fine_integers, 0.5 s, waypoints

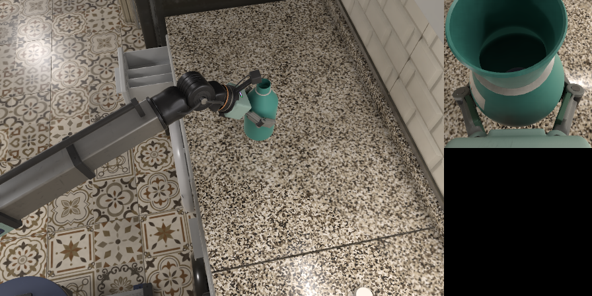R 969 271 1047, 79 6 -62, 8 -100 0, 79. Base. Camera 736 -315 1902, 10 50 -86, 98 -20 0
96888,27148,104688,-27925,-1182,-13628,7930,0,0,0

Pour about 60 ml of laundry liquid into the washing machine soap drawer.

87809,37102,104422,-28463,-1941,-13834,7297,-15,-1,0
